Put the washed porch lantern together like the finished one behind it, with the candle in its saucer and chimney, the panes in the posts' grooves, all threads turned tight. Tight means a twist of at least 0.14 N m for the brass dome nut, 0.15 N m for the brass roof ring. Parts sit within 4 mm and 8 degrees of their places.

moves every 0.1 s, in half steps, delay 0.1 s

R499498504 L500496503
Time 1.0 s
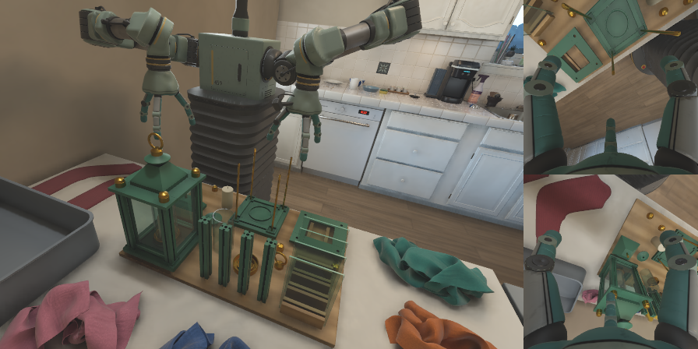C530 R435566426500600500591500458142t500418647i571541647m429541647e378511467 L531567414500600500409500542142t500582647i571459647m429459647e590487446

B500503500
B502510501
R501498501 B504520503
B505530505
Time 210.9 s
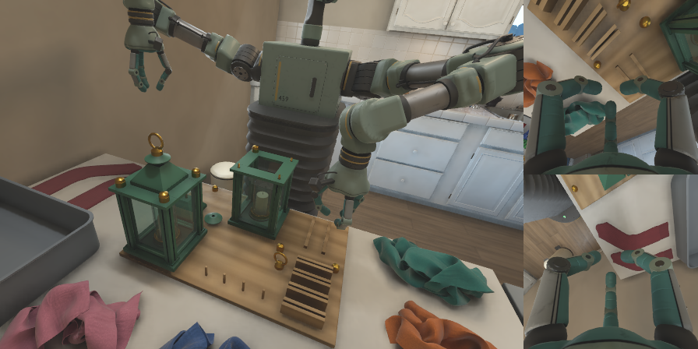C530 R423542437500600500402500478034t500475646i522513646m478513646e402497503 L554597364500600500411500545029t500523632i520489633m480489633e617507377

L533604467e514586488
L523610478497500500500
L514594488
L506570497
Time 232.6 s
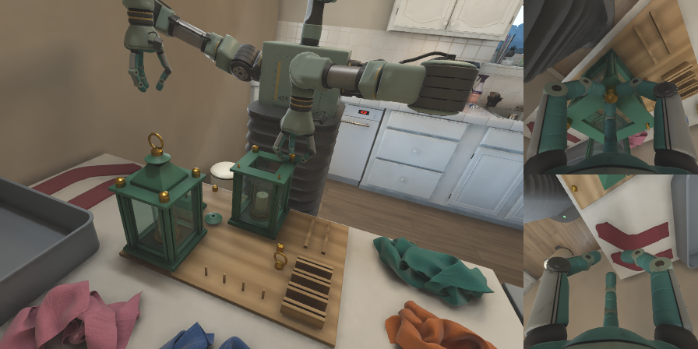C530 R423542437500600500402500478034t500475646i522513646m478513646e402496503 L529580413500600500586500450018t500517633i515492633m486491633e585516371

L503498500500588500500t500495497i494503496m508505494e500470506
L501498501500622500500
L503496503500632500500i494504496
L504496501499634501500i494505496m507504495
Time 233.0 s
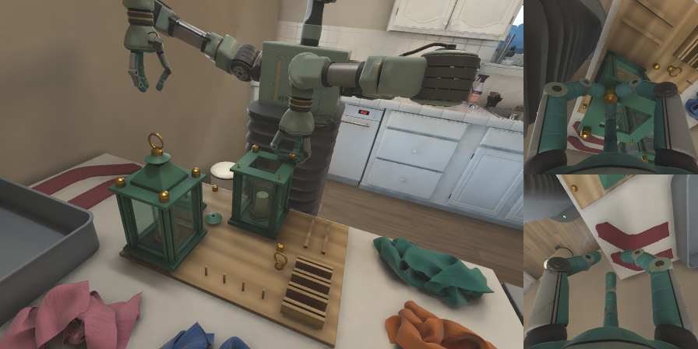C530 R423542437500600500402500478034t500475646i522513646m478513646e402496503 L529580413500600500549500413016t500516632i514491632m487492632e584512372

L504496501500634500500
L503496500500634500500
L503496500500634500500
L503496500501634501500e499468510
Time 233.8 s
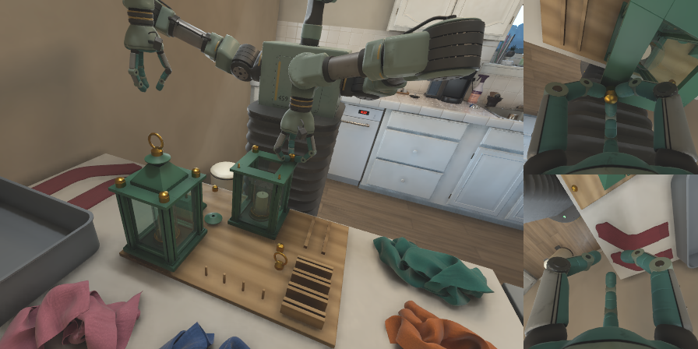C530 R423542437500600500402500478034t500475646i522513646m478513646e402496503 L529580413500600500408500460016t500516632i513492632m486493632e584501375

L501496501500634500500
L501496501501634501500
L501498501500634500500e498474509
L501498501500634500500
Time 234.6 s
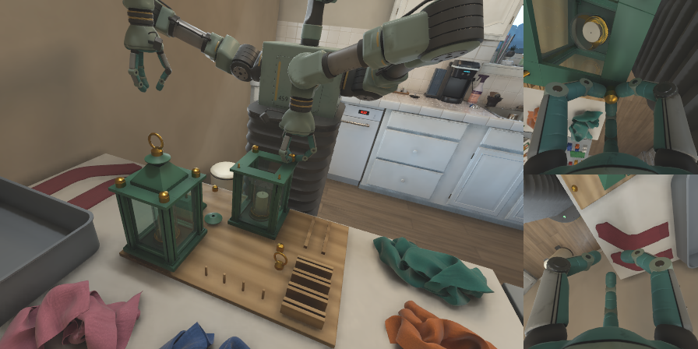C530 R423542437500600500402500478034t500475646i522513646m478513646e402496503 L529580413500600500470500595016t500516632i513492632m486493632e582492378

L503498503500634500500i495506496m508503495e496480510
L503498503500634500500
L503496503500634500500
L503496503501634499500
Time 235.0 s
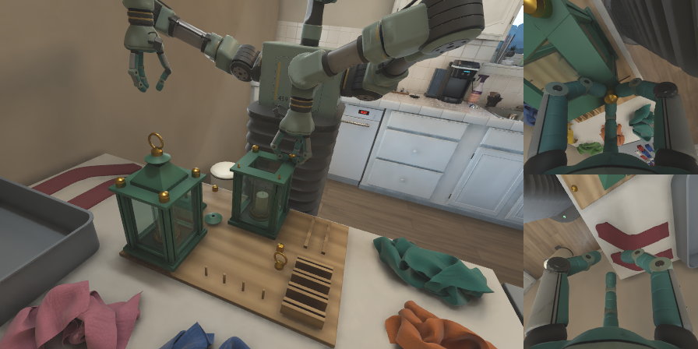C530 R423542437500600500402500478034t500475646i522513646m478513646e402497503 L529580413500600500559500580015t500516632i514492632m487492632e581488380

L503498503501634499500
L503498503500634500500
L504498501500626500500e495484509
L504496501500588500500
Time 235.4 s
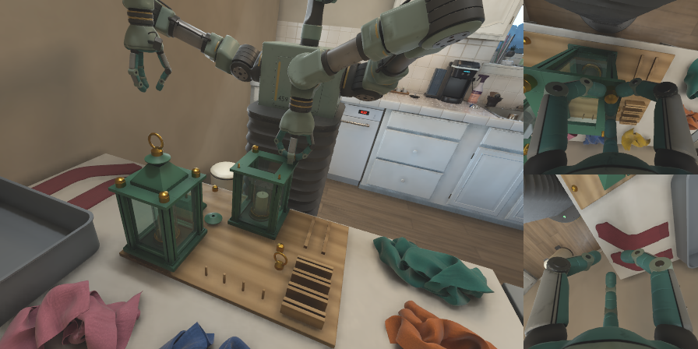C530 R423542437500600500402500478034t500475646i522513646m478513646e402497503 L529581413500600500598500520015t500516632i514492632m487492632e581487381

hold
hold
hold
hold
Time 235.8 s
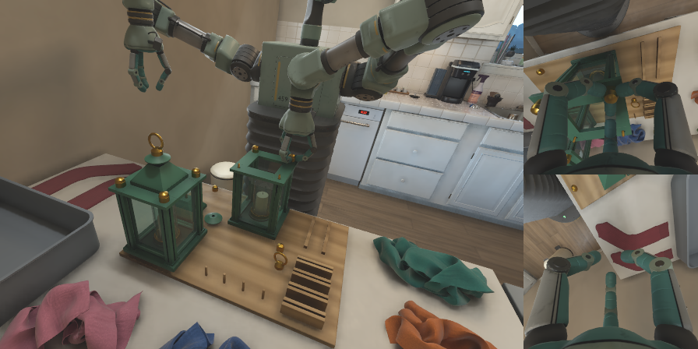C530 R423542437500600500402500478034t500475646i522513646m478513646e402496503 L529581413500600500600500492016t500516632i514492632m487492632e580485382

L503498503499504501500t500498499i497503498m504502498
L503498503499506501500t500501500i499500500m500501500
L504498501500502500500t500502500i501499500m499499500
L504498501500490500500t500503500i503499500m498498500
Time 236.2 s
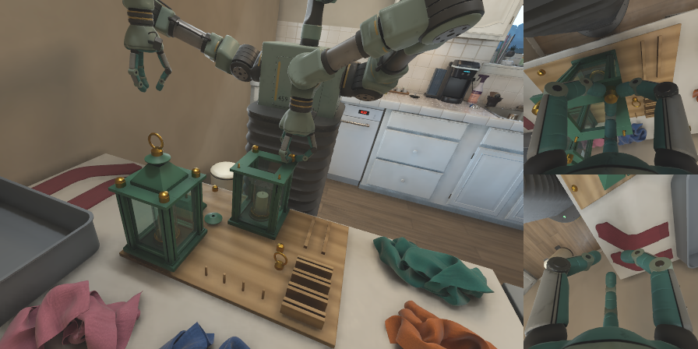C530 R423542437500600500402500478034t500475646i522513646m478513646e402496503 L529580413500600500599500490017t500517632i514492632m486492633e580485382

L503498500500452500500
L501498501500412500500m498499500
L501498501500386500500
L503498503500378500500i500499500m498500500
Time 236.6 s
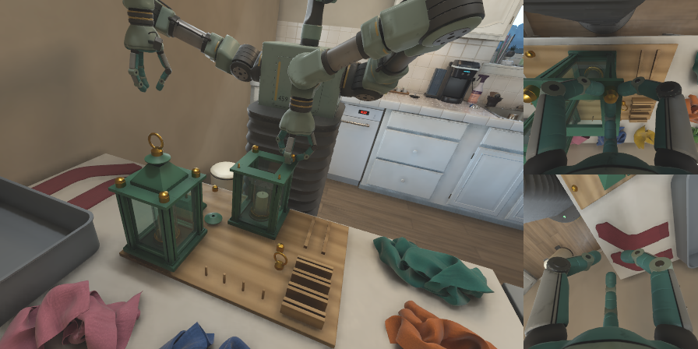C530 R423542437500600500402500478034t500475646i522513646m478513646e402496503 L529580413500600500594500533022t500520632i517491632m484490633e580486381

L503498503499376501500t500501500
L504498501499374501500i501499500e504512493
L501498501500374500500
L501498501500376500500t500500501
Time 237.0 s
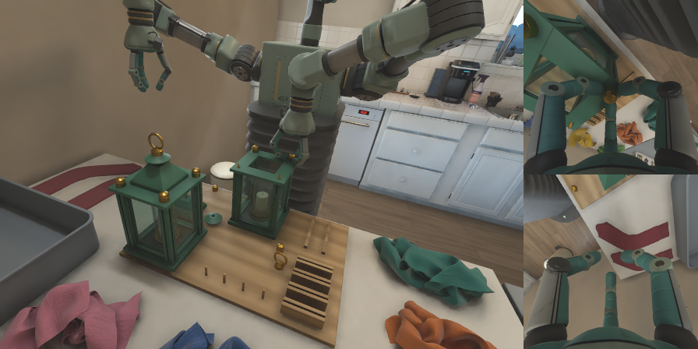C530 R423542437500600500402500478034t500475646i522513646m478513646e402496503 L529580413500600500552500585024t500520632i517490632m483490633e581488380

L501498501500376500500
L504498501500376500500
L504498501500374500500
L504498501499374501500e507516493
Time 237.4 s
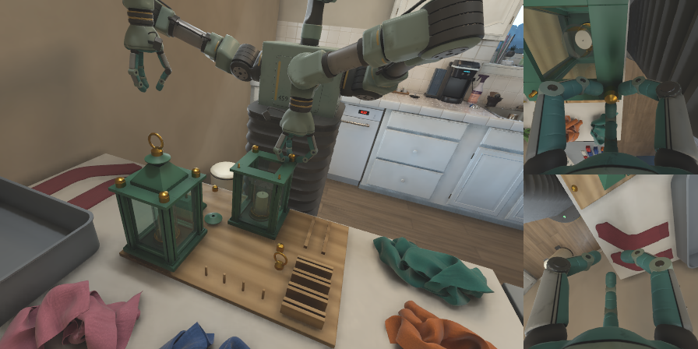C530 R423542437500600500402500478034t500475646i522513646m478513646e402496503 L529580413500600500477500597025t500520633i518490632m483490633e582491378

L503498503499376501500
L503498503500376500500
L501498501500376500500
L501498501500374500500
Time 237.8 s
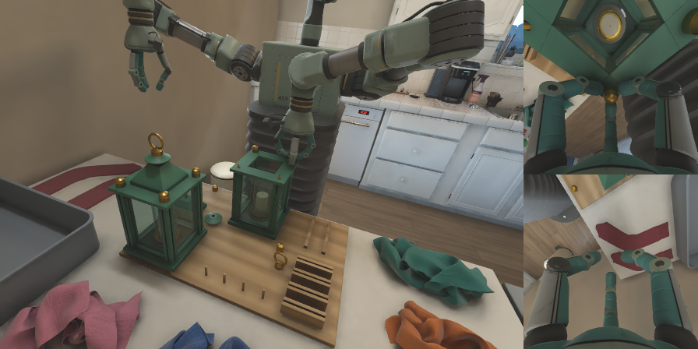C530 R423542437500600500402500478034t500475646i522513646m478513646e402496503 L529580413500600500415500553024t500520633i518490632m483490633e583495377

L501498501500376500500
L501498501500376500500e501522493
L504498501500376500500
L503498503500374500500
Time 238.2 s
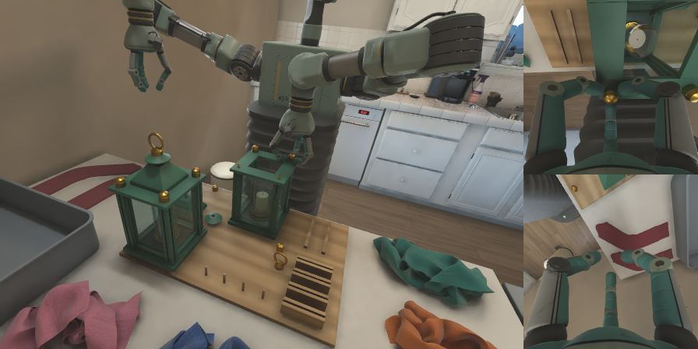C530 R423542437500600500402500478034t500475646i522513646m478513646e402496503 L529580413500600500403500478024t500520633i518490632m483490633e583499375

L503498503500374500500
L501498501500376500500
L503498500500376500500e503524494
L503498500499376499500
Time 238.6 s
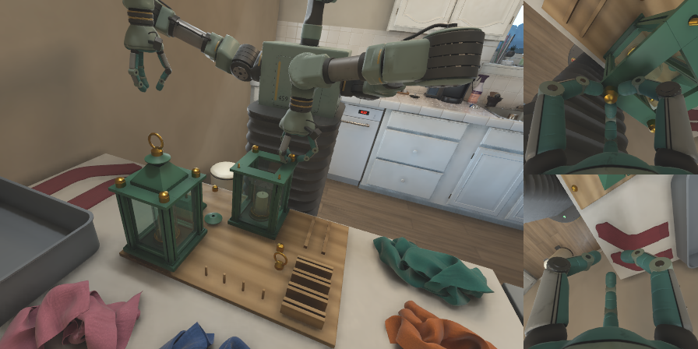C530 R423542437500600500402500478034t500475646i522513646m478513646e402496503 L529580413500600501447500415024t500520633i518490632m483490633e584504374

L503498503499374499500
L503498503500376500500
L503498503499376501500
L503498503499376501500t500496500i497502500m504502500
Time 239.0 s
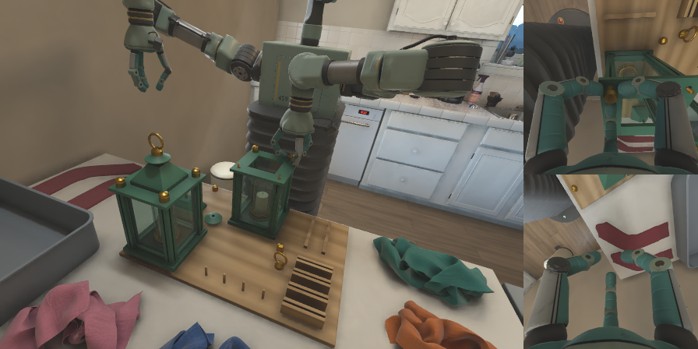C530 R423542437500600500402500478034t500475646i522513646m478513646e402496503 L529580413500600500531500405024t500520633i518490632m483490633e585510372

L503498503500374500500t500495500i496502500e498530496
L501498501500382500500t500495500m504502500
L503498500500418500500t500500499i496502501m500501500
L504498501500468500500t500500499i499500500m501501499
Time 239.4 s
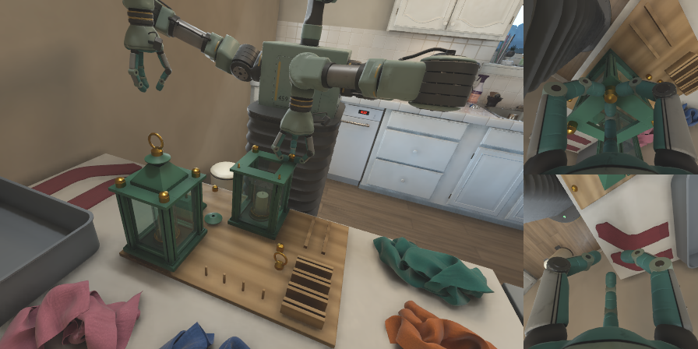C530 R423542437500600500402500478034t500475646i522513646m478513646e402496503 L529580413500600500583500444018t500516633i515491633m486491633e584514372

L503498503500536500500t500497498i496502497m504503497
L501498501500590500500t500495497i494503495m507504496
L501498501500622500500
L503498503500630500500m506502497
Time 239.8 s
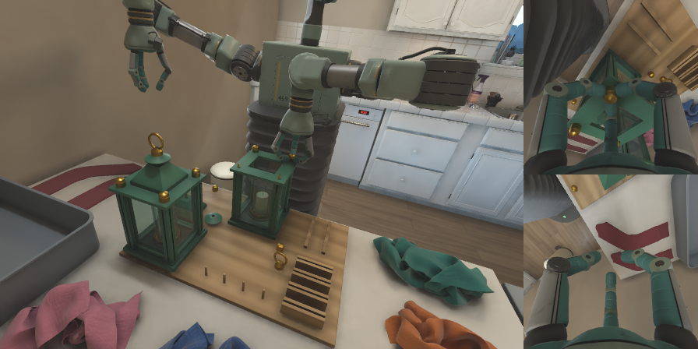C530 R423542437500600500402500478034t500475646i522513646m478513646e402496503 L529581413500600500558500418016t500516632i514491632m486493632e584512372

L503496503500632500500i495504496m507502496
L503496503500634500500t500496498i494505496m508502496e502460507
L504498501500634500500t500495497i493505495m508503495
L504496501500634500500
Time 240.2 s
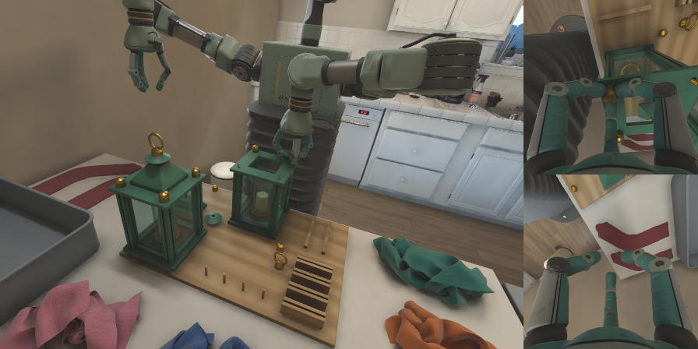C530 R423542437500600500402500478034t500475646i522513646m478513646e402496503 L529581413500600500489500401015t500516632i514492632m486493632e584508373

L504496501500634500500
L504496501500634500500
L503496500500634500500
L503496500500634500500
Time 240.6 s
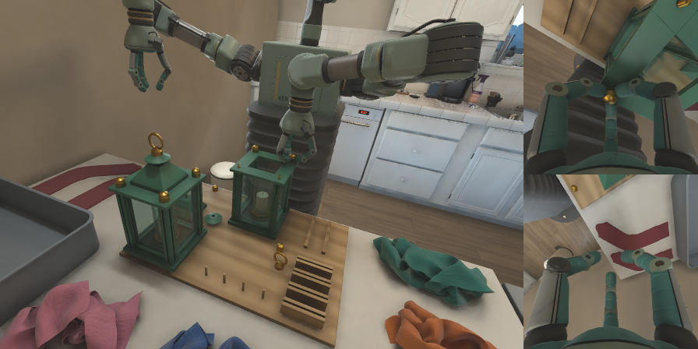C530 R423542437500600500402500478034t500475646i522513646m478513646e402496503 L529581413500600500419500442015t500515632i514492632m486493632e584502374

L503496500500634500500e498472509
L503498500500634500500
L503498500500634500500
L503496500500634500500t500496498i493505495m509502495
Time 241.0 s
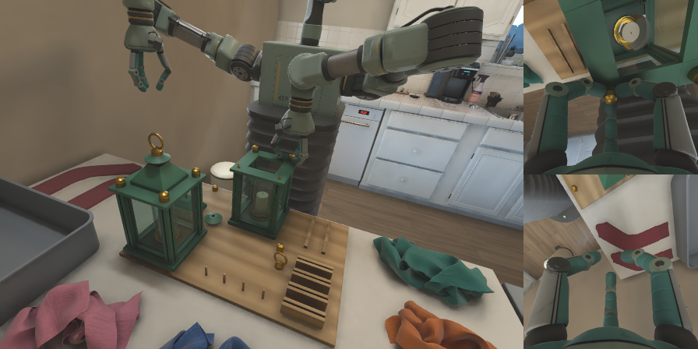C530 R423542437500600500402500478034t500475646i522513646m478513646e402496503 L529581413500600500402500522015t500515632i514492632m486493632e583497376

L503496500500634500500
L503496500501634501500e498476511
L503498500501632501500
L503498500500632500500
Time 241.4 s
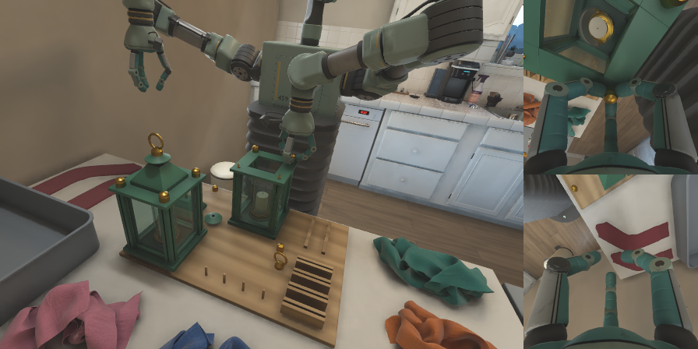C530 R423542437500600500402500478034t500475646i522513646m478513646e402496503 L529581413500600500460500592015t500516632i514492632m487493632e582492378

L501498501500634500500
L501496501500634500500
L501496501500634500500
L501498501500634500500
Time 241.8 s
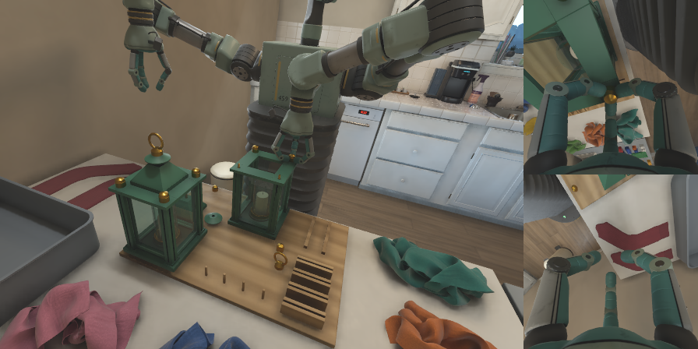C530 R423542437500600500402500478034t500475646i522513646m478513646e402496503 L529581413500600500541500591015t500516632i514493632m487493632e581489380

L501498501500634500500
L501498501500634500500e495482509
L501498501500634500500
L503496503500626500500
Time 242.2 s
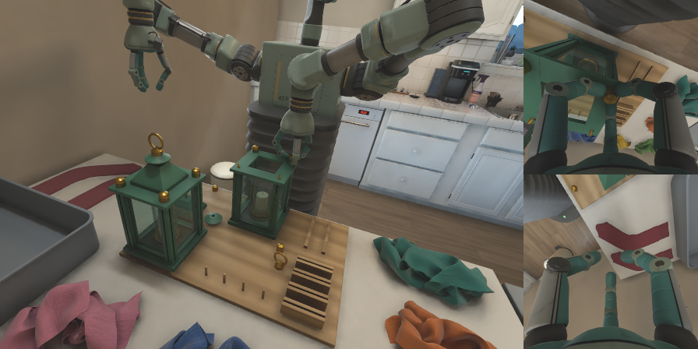C530 R423542437500600500402500478034t500475646i522513646m478513646e402496503 L529581413500600500591500540015t500516632i514493632m487493632e580487381

L503496503500588500500
L503498503500544500500
Li493505494m508502496
hold
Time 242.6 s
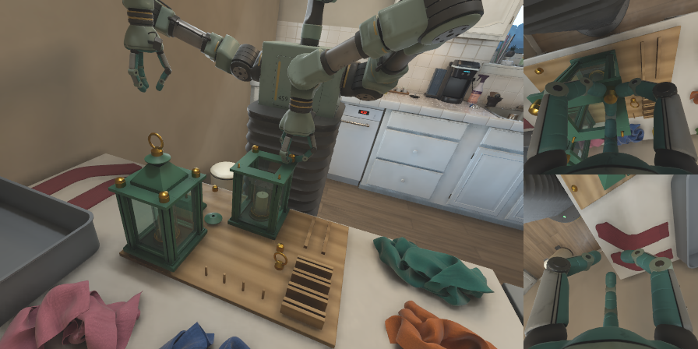C530 R423542437500600500402500478034t500475646i522513646m478513646e402496503 L529581413500600500600500492015t500516632i514493632m487492632e580485382

hold
hold
L503496503500504500500t500497499i494504496m506502497
L503496503500506500500t500499500i498501499m502501499
L503496503500502500500t500501500i501500500m499500500
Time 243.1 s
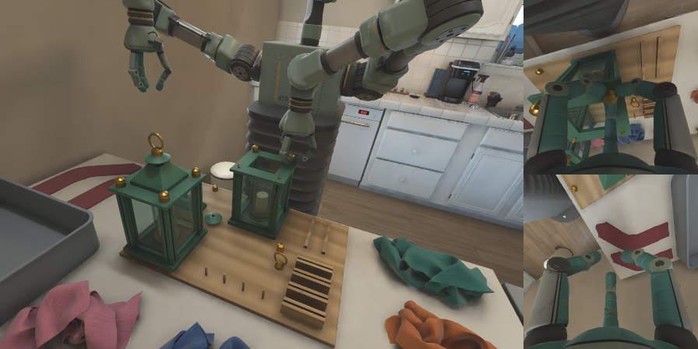C530 R423542437500600500402500478034t500475646i522513646m478513646e402496503 L529581413500600500600500491015t500516632i514493632m487492632e579485382

L503498503500488500500t500502500i502499500m498499500
L503498503501448501500t500503499i503499499m498498499
L501498501500408503500
L503498500499378501500t500502500i501499500m499499500e505512494
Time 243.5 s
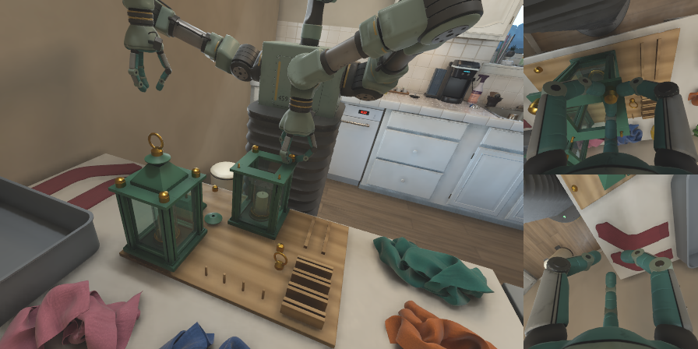C530 R423542437500600500402500478034t500475646i522513646m478513646e402496503 L529581413500600500600500500020t500518632i516492632m485491632e580485382

L503498500500370500500m498499500
L503498503500366500500
L503498503500366500500
L504498501500366500500
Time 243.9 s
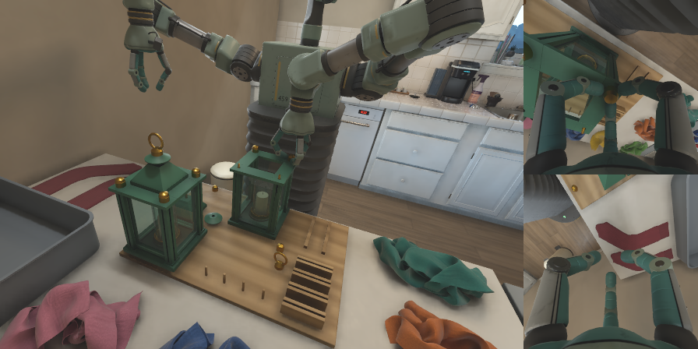C530 R423542437500600500402500478034t500475646i522513646m478513646e402497503 L529581413500600500563500578024t500520632i517491632m483490632e581489380

L503498500500368500500i500499500e505516491
L503498500500368500500
L503498503500366500500
L503498503499366501500
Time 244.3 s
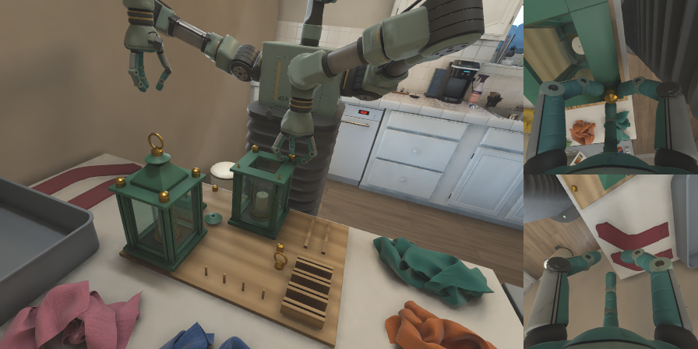C530 R423542437500600500402500478034t500475646i522513646m478513646e402496503 L529581413500600500485500599024t500520632i517490632m482490632e582492378

L501498501499366501500
L501498501500368500500
L503498503500366500500e502520491
L503498503500366500500
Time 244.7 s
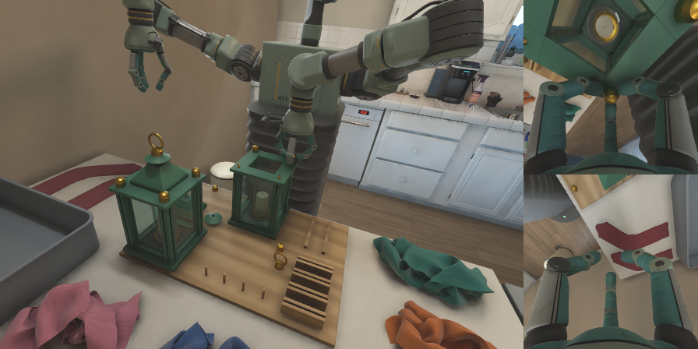C530 R423542437500600500402500478034t500475646i522513646m478513646e402496503 L529581413500600500423500563024t500520632i517490632m482490632e583495377

L503498503500366500500
L503498500500368500500
L503498500500368500500
L504498501500366500500
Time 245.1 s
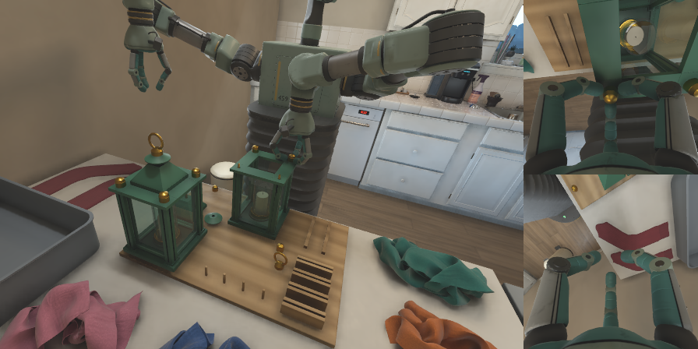C530 R423542437500600500402500478034t500475646i522513646m478513646e402496503 L529581413500600500403500475024t500520632i517490632m482490632e584500375

L503500503500366500500e500524494
L503498503499366499500
L501498501499368499500
L501498501500368500500
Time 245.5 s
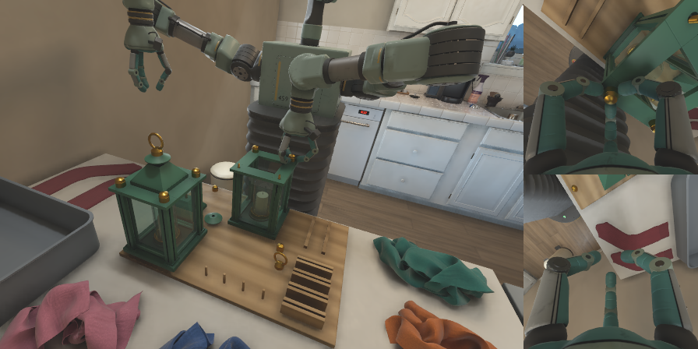C530 R423542437500600500402500478034t500475646i522513646m478513646e402496503 L529581413500600500445500417024t500520632i517490632m482490632e584503374

L501498501499366501500
L504498501500366500500
L504498501500366500500t500496500i497502500m503502500
L503498503500368500500t500495500
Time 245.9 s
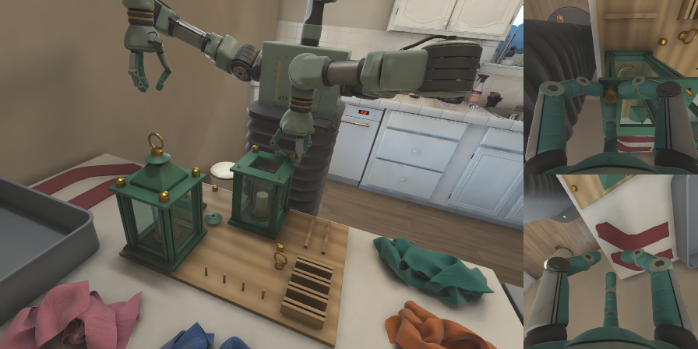C530 R423542437500600500402500478034t500475646i522513646m478513646e402496503 L529581413500600500535500406024t500520632i517490632m482490632e585511372

L501498501500374500500i496502500m504502500e503530494
L501498501500414500500t500496500i496502500m504502500
L501498501500464500500t500501499i501500500m504502500
L503498503500534500500t500499499i498501499m501501499
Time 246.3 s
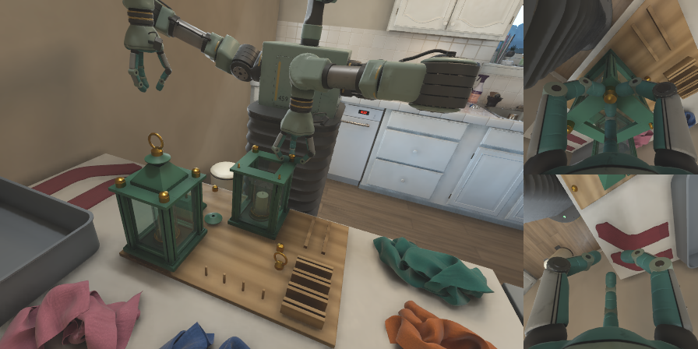C530 R423542437500600500402500478034t500475646i522513646m478513646e402497503 L529581413500600500586500448017t500516633i515492633m486491633e585515371

L503500503500588500500t500497497i494502496m504503496
L503498503500620500500t500495497i493503496
L501498501499630501500t500496498m505502497
L501496501499632501500t500496498i495504497m506502497
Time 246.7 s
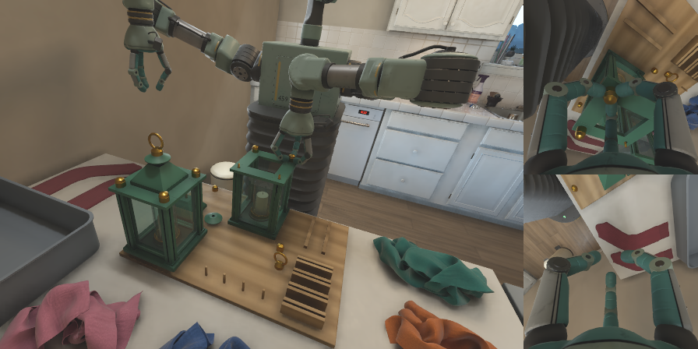C530 R423542437500600500402500478034t500475646i522513646m478513646e402497503 L529581413500600500549500413016t500516632i514491632m486493632e584511372

L503496503500634500500i494505496m507502496e498462509
L503496503500634500500t500495497m508503495
L503496503500634500500
L503496503500632500500
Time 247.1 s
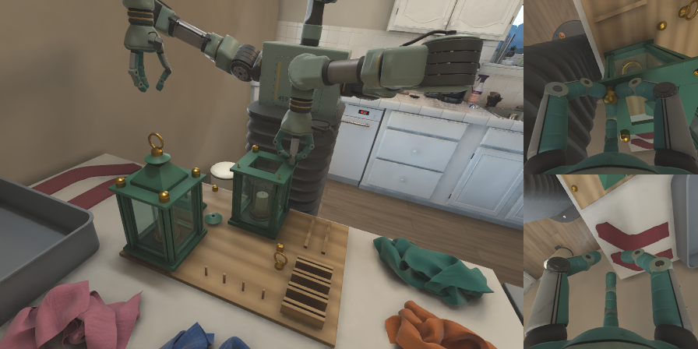C530 R423542437500600500402500478034t500475646i522513646m478513646e402497503 L529581413500600500468500405015t500516632i514492632m486493632e584504374

L504496501500632500500
L504496501500632500500
L504496501500634500500e496470510
L503496500500634500500
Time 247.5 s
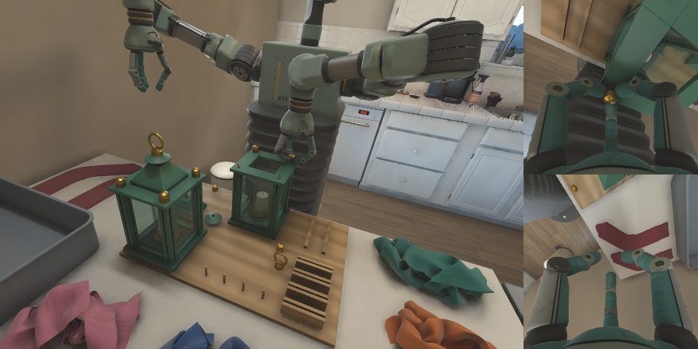C530 R423542437500600500402500478034t500475646i522513646m478513646e402497503 L529581413500600500413500451015t500516632i514492632m486493632e583501375

L503496500500632500500
L503496500500632500500
L503496500500632500500
L503496500500634500500
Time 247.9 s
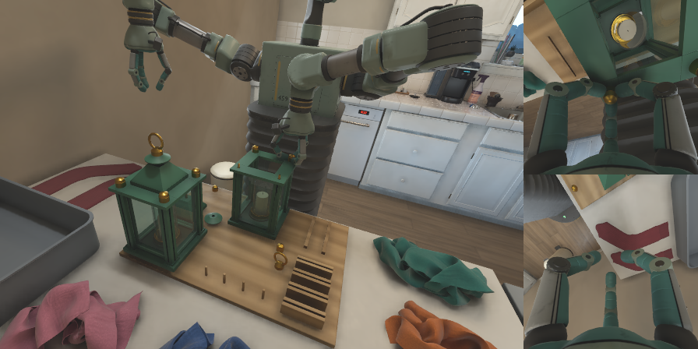C530 R423542437500600500402500478034t500475646i522513646m478513646e402496503 L529581413500600500409500541015t500516632i514492632m486493632e582495377

L503496500501632501500e498476511
L503496500501632501500i494506495m508501495
L501496501500632500500
L501496501500634500500
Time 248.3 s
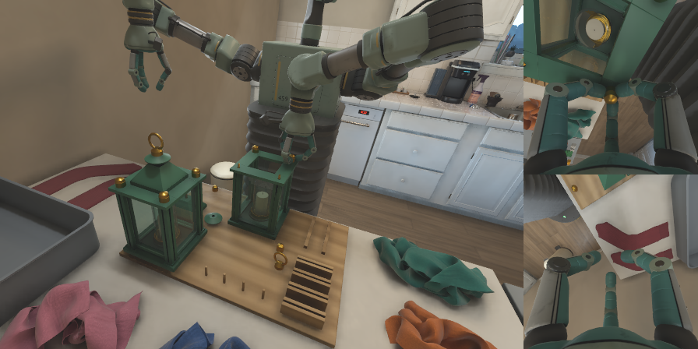C530 R423542437500600500402500478034t500475646i522513646m478513646e402496503 L529581413500600500458500591015t500516632i513491632m485495632e582492378

L501496501500634500500t500496498i496507496m508499496
L503496503500634500500i497507497m507499497
L504496501500626500500i497507496m508499496
L503496500500588500500i496505497m507500497
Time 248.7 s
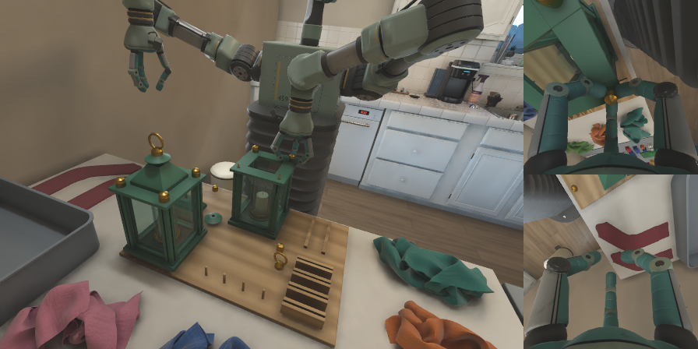C530 R423542437500600500402500478034t500475646i522513646m478513646e402496503 L529581413500600500548500587015t500516632i514492632m486493632e581488380

L503496503500544500500t500497498i497505497m506500497
L503496503
Lt500495497i496506496m506502497
Li495507495m506503496
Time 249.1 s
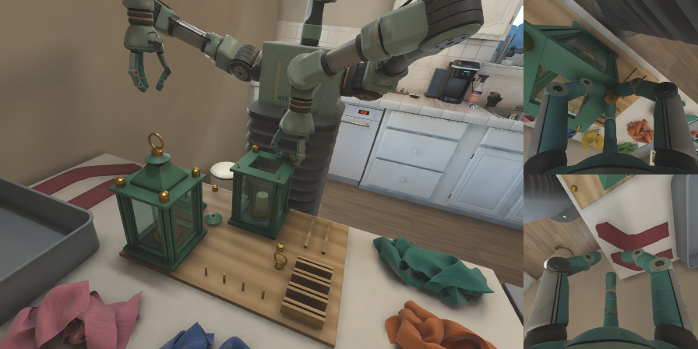C530 R423542437500600500402500478034t500475646i522513646m478513646e402496503 L529581413500600500571500570016t500516633i513492632m487491632e580488380

Lt500494496
hold
Lt500490494i490509492m511507492
Lt500485490i484513485m517510485
L504496501500516500500i483513485m518511485
L504496501500546500500
L504496501500574500500e496488507
L504496501500586500500t500485489
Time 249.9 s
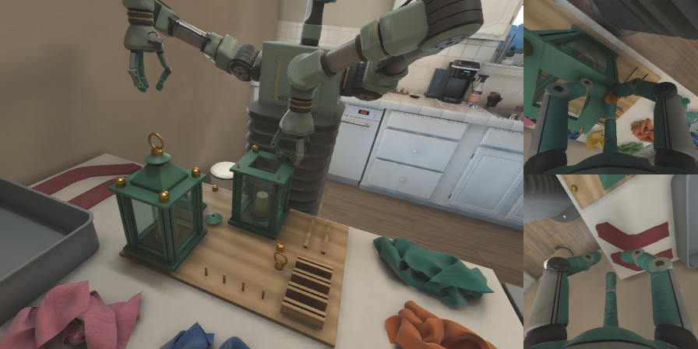C530 R423542437500600500402500478034t500475646i522513646m478513646e402496503 L529581413500600500578500563015t500516633i512492632m487492632e580488380

L504496501500574500500
L506496500500544500500
Li486515485
L504496498499506501500
